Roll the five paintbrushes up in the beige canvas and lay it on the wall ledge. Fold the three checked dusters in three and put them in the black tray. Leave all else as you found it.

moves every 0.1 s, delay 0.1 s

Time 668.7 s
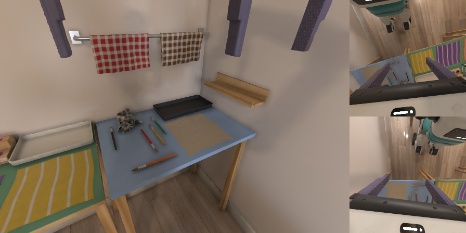C532 R536509317500600500406500467128e587476275 L443509304500600500406500467128e426472237 E480531

hold
R500498500 L500498500
R500493500e500493500 L500493500e500493500
R500486500e501485500 L500486500e500485500
R500480500e500480500 L500480500e500480500
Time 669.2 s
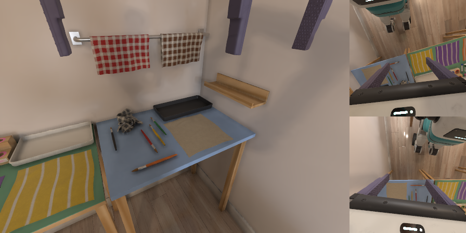C532 R537511315500600500406500467128e588480272 L444511301500600500406500467128e427476235 E480531

R500476500e498478500 L500475500e502480502
R500474500e497478500 L500475500e502480502
R500477500e499479500 L500478500e501480501
R500480500e500480500 L500480500e500480500
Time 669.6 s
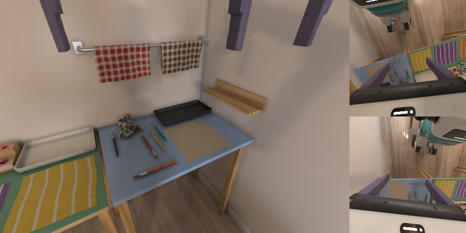C531 R542511315500600500406500467128e592481273 L449511302500600500406500467128e433478236 E480531

R500481500e501480500 L500481500e500480500
R500481500e501480500 L500481500e499480500
R500480500e500480500 L500480500e500480500
R500481500e500480500 L500481500e500480500
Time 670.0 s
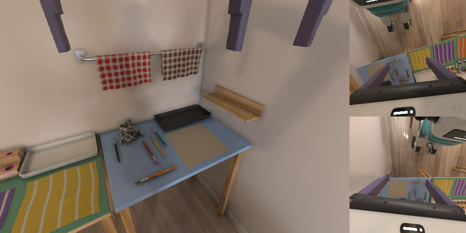C532 R539509316500600500406500467128e589479273 L446509302500600500406500467128e430475236 E480531

R500481500e500480500 L500480500e500480500
R500480500e500480500 L500480500e500480500
R500482500e501481500 L500482500e499480499
R500487500e504482500 L500487500e497479497
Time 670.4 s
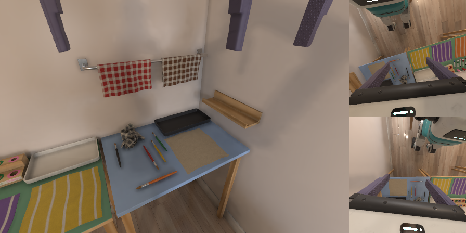C532 R538506318500600500406500466128e589475276 L446506304500600500406500466128e431472238 E480531

R500493500e503489500 L500493500e497487497
R500498500
hold
hold
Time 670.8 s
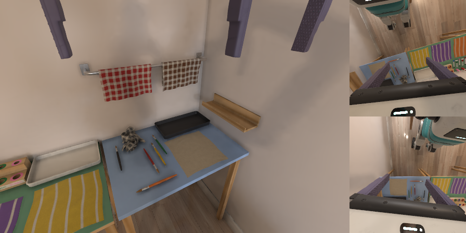C532 R537510318500600500406500466128e589477276 L444510303500600500406500466128e428473236 E480531

hold
L498504499
L496510498500499500492e488500495
L492518497501498500500e477503493
L488526496501498501484e468507492
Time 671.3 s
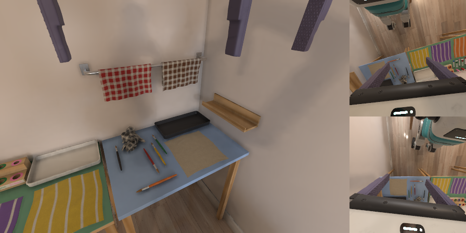C532 R537509318500600500406500466128e588477275 L443512303500600500406500465128e425473235 E480531

L484534494502498501500e461512492
L483538494502498501476e458517492
L483538493502498500500e464517492
L483538493502497500492e467518493
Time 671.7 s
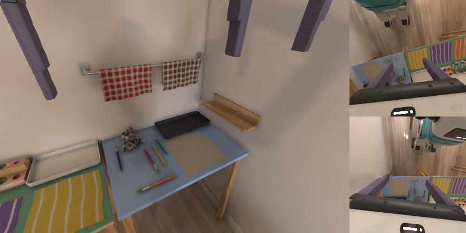C532 R537510317500600500406500466128e588477275 L437526300498600503407499462104e409478232 E480531

L483539493502497501500e470518493
L483539494502497501492e476515491
L483539494501497501500e480513490
L483538493501497501492e482513490
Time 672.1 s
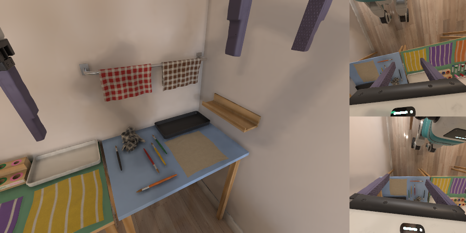C532 R537509318500600500406500466128e589477275 L429543297497600506409500458088e396485227 E480531

L483539493501498501500e478518492
L482539493502498501492e476523494
L482539494502497501500e479521492
L483538493502497501492e484518491
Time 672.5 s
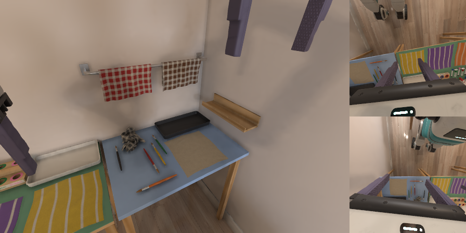C532 R537510318500600500406500466128e588477276 L421561294495600508411499455072e387493224 E480531

L483538493502497501500e483522492
L483539493502497501492e481526493
L483539493501497501500e481529494
L483539494501497501492e483530493
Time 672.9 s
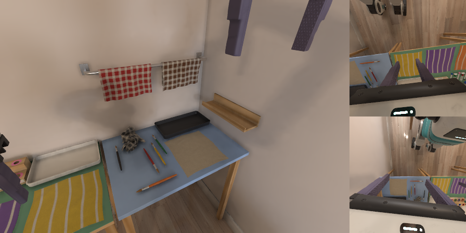C532 R537509318500600500406500466128e588477276 L414578291493599511413500450056e379503221 E480531

L483539494502497501500
L483538493502498501492e487528490
L484534493502498501500e489525490
L486529495e492522492
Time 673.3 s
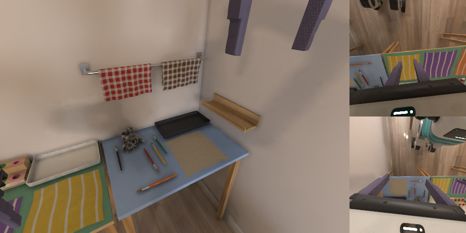C532 R537509317500600500406500466128e588477275 L406595288492599513415500447040e372516217 E480531

L491521497501498501500e494518495
L495513498e496513497
L498505499e498505498
L499501499e499502498
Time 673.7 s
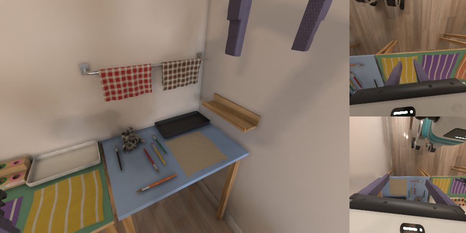C532 R537509318500600500406500466128e588477275 L402605287490599514417500445040e370524215 E480531

Le500499499
hold
hold
hold
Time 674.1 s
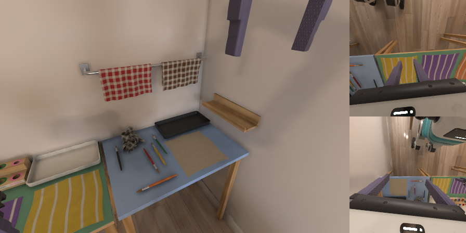C532 R537509318500600500406500466128e588477275 L402606287490598514417500445040e370524214 E480531

R503501501
R509504504501502500500
R518509509501503499500
R527514513501504499500
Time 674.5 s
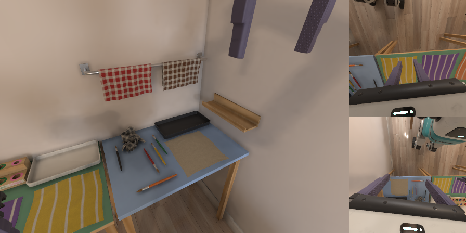C532 R539511319500600501405501468128e590477275 L402606287490599514417500445040e370524214 E480531

R534520516502505499500
R541526517503506498500
R546533516502506498500
R548540516501505498500
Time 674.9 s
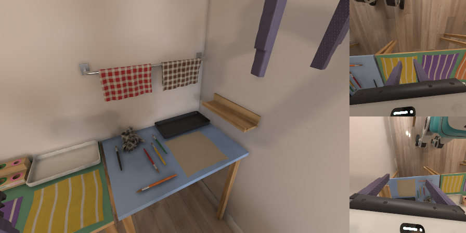C532 R556521326503600504403503475128e600484275 L402606287490599514417500445040e370524214 E480531

R548547514501504498500e534531496
R545554511501502497500e533535495
R538559507e531541497
R529563505500498498500
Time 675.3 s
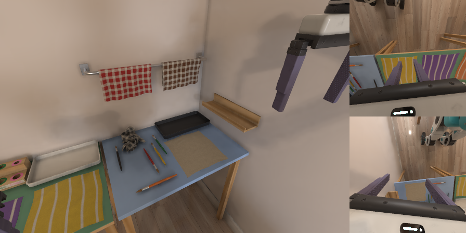C532 R576543332506600505402506480128e615498274 L402606287490599514417500445040e370524214 E480531

R519565502500495499500
R507564500501492500500
R496561498502491501500e514549501
R487556496502490502500e509547502
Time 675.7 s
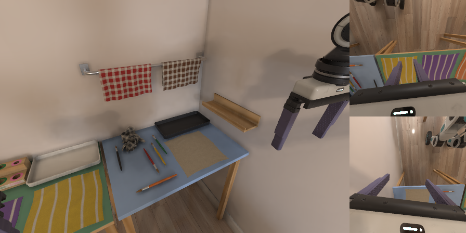C532 R582568332505600506404507473128e626520274 L402606287490599514417500445040e369524214 E480531

R479549496503488503500e505545503
R474542495503488504500e502542504
R472534495503489504500e500538503
R472526495504490504500e497534504
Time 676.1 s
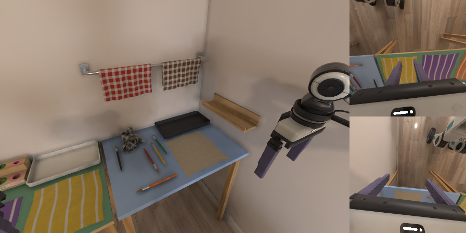C532 R572593330499599511411504455128e629540275 L402606287490599514417500445040e370524214 E480531

R474519496504492504500e496528503
R479513496502494503500e497518503
R487508497501496502500e497513502
R493503499501498501500e500506500
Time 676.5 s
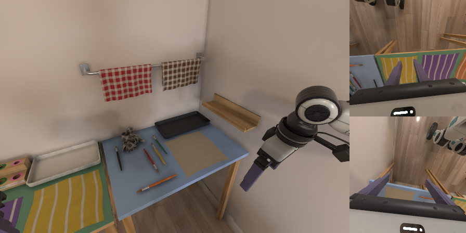C532 R562601328493599515416502446128e627552277 L402606287490599514417500445040e370524214 E480531

R498501500e500501500
R500500500
hold
hold
R496500499
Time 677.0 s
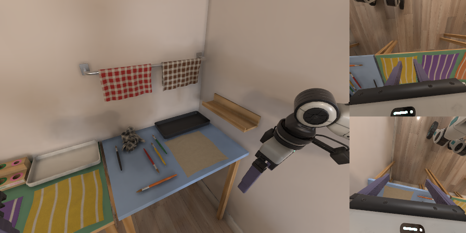C532 R561601328492598515417502445128e627553277 L402606287490599514417500445040e370524214 E480531

R490500498500500500490
R480501497
R470502495499500501480e481523524
R463502494e476518529
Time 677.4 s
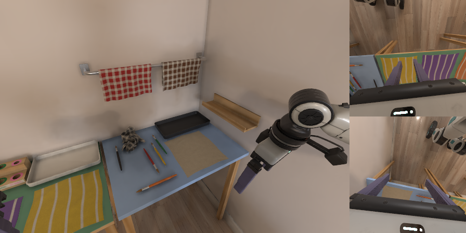C532 R557601327492598515417502445128e624559281 L402606287490599514417500445040e370524214 E480531

R459501493500500500490e472511533
R457501493e471506533
R457502493500499501491e470501531
R456502493e471497529
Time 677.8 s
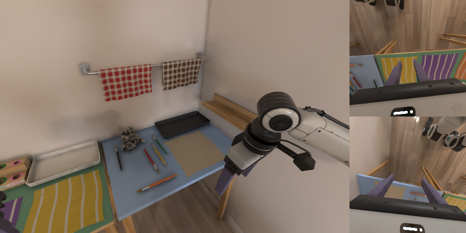C532 R539602324492599515416502445098e611564295 L402606287490599514417500445040e370524214 E480531

R457502493500500501490e469493528
R457502493e468488527
R457502493499500501490e466486525
R457502492e465488522
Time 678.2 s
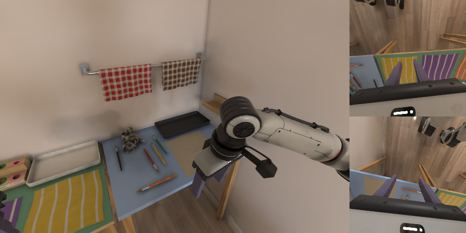C532 R520603321492598515417501445079e597561308 L402606287490599514417499445040e370524214 E480531

R457502492500500501490e462491519
R457502493e460495516
R457502493500499501490e460490514
R457502493e460490511
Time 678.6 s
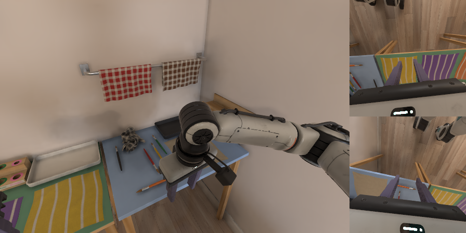C532 R501604318491599515417501445059e579557317 L402606287490599514417499445040e370524214 E480531

R457501493500500501490
R457501492
R458502493500500501491
R462502494
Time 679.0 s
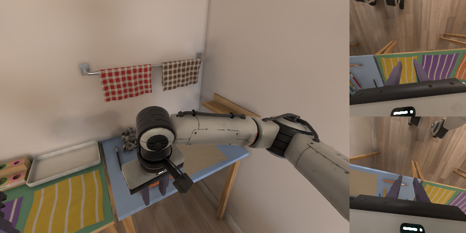C532 R482605314491599514417501445039e559555321 L402606287490599514417499445040e370524215 E480531

R468501494
R477500496
R486500498
R494500499
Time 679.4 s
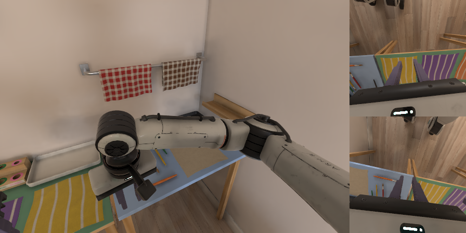C532 R468605312491599514417500445030e545555320 L402606287490599514417500445040e370524215 E480531

hold
R500500500
hold
hold
B501500495
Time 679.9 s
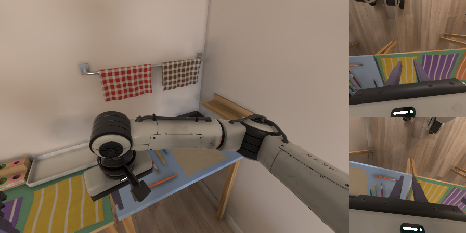C532 R466605312490598514417500445030e544555319 L402606287490599514417500445040e370524214 E480531

B504500487
B507500477
B510500467
L501500501 B513499458
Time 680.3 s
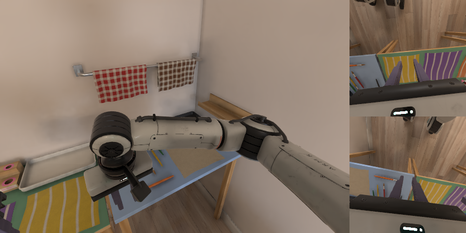C532 R467605313490598515416500445030e545555320 L402606288490599514416500446040e369524217 E480531

L501500501 B515499451
R501500501 B517499444
B518499437
L500500501 B520499432
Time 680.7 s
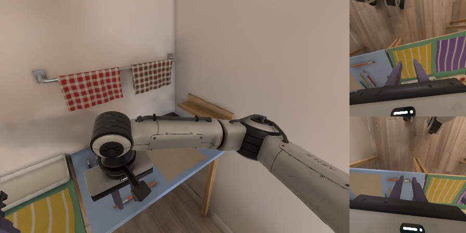C532 R470611314491598515414500448030e548561318 L404612292491599515414500449040e369530222 E480531

L501500501 B521499428
B523498424
B523498422
B523498421
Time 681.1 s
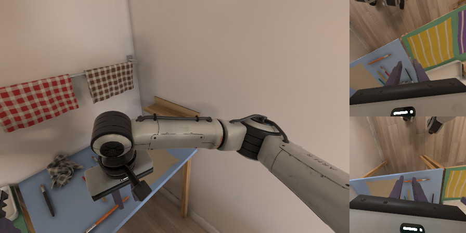C532 R468606316491598515414500449030e547555320 L403607294491599514414500449040e367525224 E480531

R501500500 B523499421
B523499422
B522498425
B521498429
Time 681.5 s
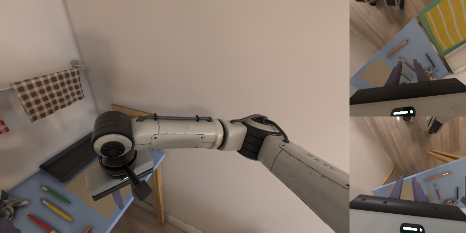C532 R469610314491598515415500448030e548560319 L404611292491599514415500448040e369529221 E480531

B520499434
B518499440
B516499446
B514499454
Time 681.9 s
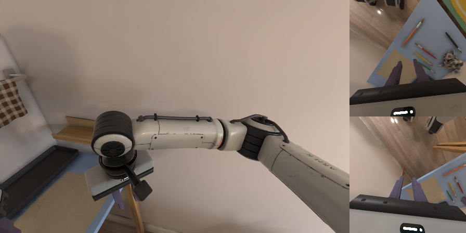C532 R468607311491598515415500447030e546557317 L402608289491599514415499447040e368526218 E480531

L500500499 B511500462
R499500499500500500500 L499500499 B508500471
B506500480
B503500489
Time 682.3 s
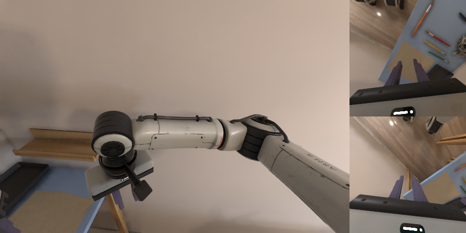C532 R470608313490598514416500445030e548558320 L405609288490599514416499445040e372527217 E480531

R499500500 L499500499 B502500499
B503500510
B506500520
B510500529
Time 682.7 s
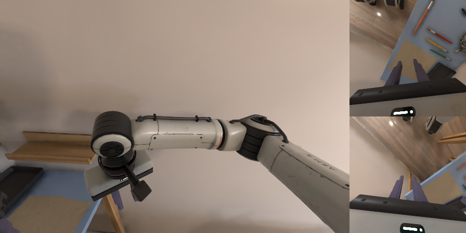C531 R467604313490598514417499445030e545553321 L403604288490599514417500445040e371522216 E480531

B513501539
R499500500 B516501548
L499500499 B519501555
R499500500 B521501562
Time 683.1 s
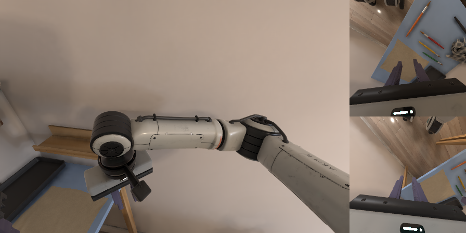C532 R462607312490598514417500445030e541556320 L398607288490599514417500445040e366526215 E480531

B522501568
B524502573
B525502576
B525502577
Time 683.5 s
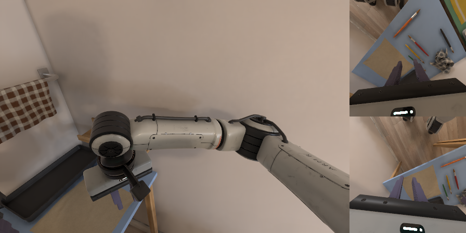C531 R463605312490598514418500443030e540555322 L399605286490598514418500443040e368524212 E480531

L500500499 B526502578
R500500499 L500500499 B526502578
B525501576
B523501572
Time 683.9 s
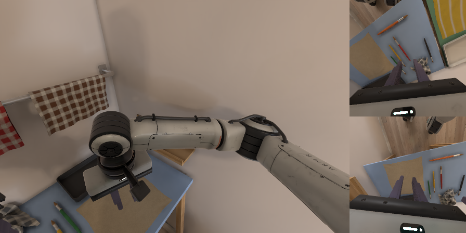C531 R463606311490598514419500442030e541556321 L400607284490599514419500442040e370525210 E480531

B522502567
B520502561
B518501554
B515500546
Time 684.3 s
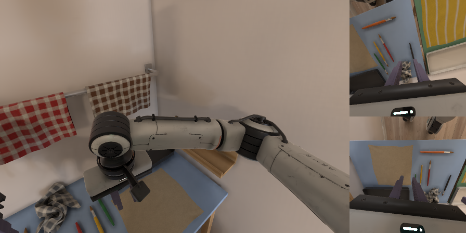C532 R464605311490599514418500443030e542555321 L400606285490599514418500443040e370524212 E480531

B512500537
B509500528
R501500500 L500500501 B506500519
L501500501
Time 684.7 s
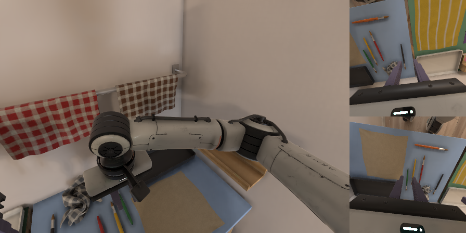C531 R467607311490599514417500445030e545557319 L403608286490599514417500445040e371526214 E480531

hold
R501499500
hold
hold
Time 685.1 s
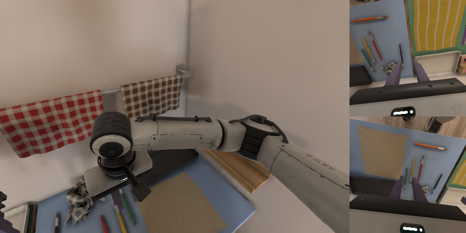C531 R469607311490598514416500445030e547557319 L404608287490599514416500445040e371526215 E480531

E501501
E511514
E532540
E555569
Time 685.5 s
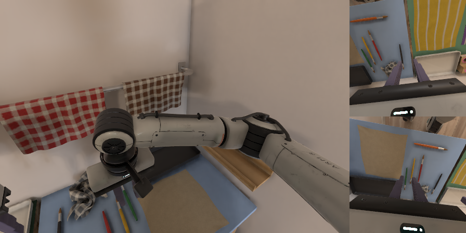C532 R470607312490598514416500446030e548556318 L404608288490599514416500446040e371526217 E482533

E568585
E563580
E543554
hold
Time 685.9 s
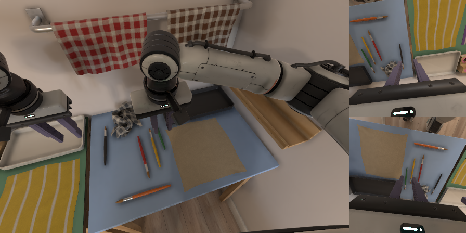C551 R490602316494598516405500468030e567551303 L421602309494599516405500468040e371520247 E497552

hold
hold
hold
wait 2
R499503503 L501503501
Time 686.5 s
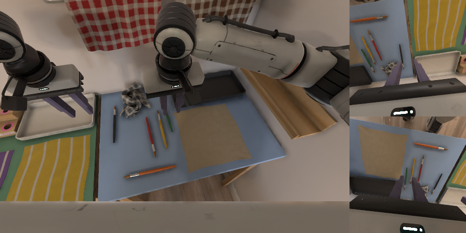C556 R497598320496598517403500477030e573548300 L428599320496599517403500478040e372517264 E500556

R498508506 L503507503500500500497
R497515512 L505514507500501500500
R496520518500499500497 L506520510
R495526523 L508525512500502500500
